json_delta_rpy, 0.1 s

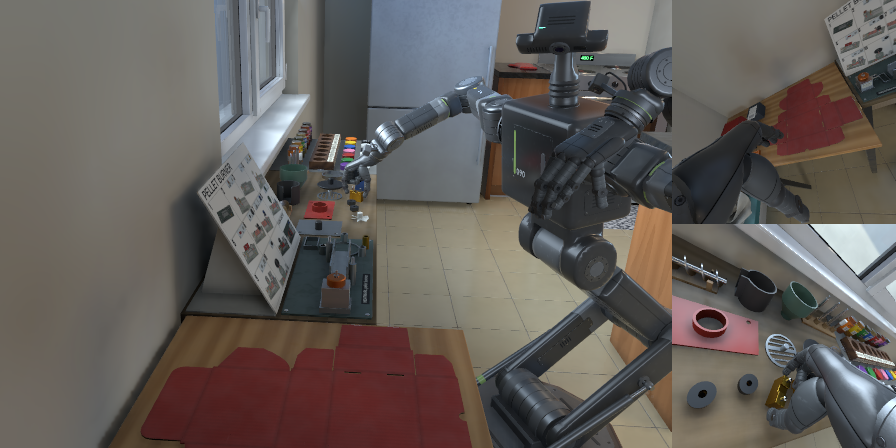R 326 -589 30, 0 0 -100, 64 -77 0, 35, tips 15 12 124, 15 81 125, 6 44 75, -10 40 66, -22 39 60. L 326 427 335, 0 0 -100, -100 0 0, 96, tips 15 12 123, 21 -106 124, 4 -106 125, -13 -107 122, -28 -104 102. Base. Camera 922 1155 630, -27 -89 -36, -96 28 2

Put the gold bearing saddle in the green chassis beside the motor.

{"right": {"position": {"x": -0.8, "y": -0.3, "z": -0.7}, "grip": 0.29, "thumb": {"thumb_x": 0.1, "thumb_y": 3.5, "thumb_z": 0.0}, "index": {"index_x": 0.0, "index_y": -2.6, "index_z": 0.0}}}
